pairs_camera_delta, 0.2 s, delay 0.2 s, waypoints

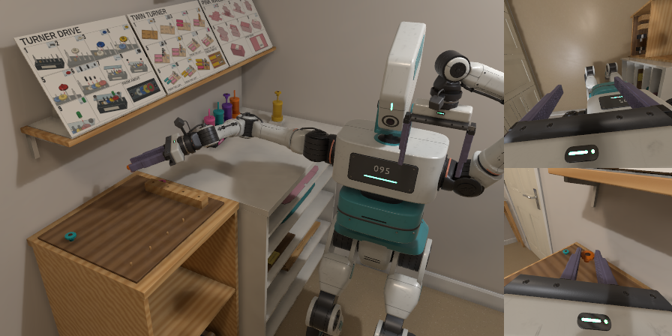R -384 -13 1404, -94 35 4, -14 -48 87, 33. L 457 -7 1111, 0 88 48, -89 -22 40, 128. Base. Camera 876, 0 -88 -48

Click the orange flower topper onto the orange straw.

R: position x=+28 y=-21 z=+44 rotation rx=-0.1 ry=+5.7 rz=+8.3 grip=-10 | L: position x=+1 y=+0 z=+0 | base forward=+0 left=+0 turn_left=+0.0
